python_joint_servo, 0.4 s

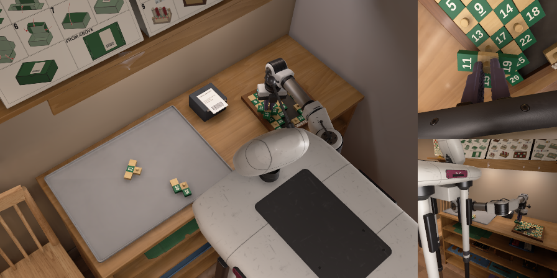R joints 99 99 -90 89 -80 91 23, 570 -447 84, -1 1 -100, -54 -84 -1, 10. Torso joints 561. Base. Camera -209 531 1593, 44 -37 -82, -62 -78 3
arm.servo_j([1.720, 1.730, -1.563, 1.556, -1.401, 1.588, 0.404])
arm.gripper.move(0.010)
torso.move(0.561)
base.move(0.000, 0.000, 0.000)

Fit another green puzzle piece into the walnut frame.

arm.servo_j([1.579, 1.722, -1.620, 1.127, -1.412, 1.595, 0.594])
arm.gripper.move(0.000)
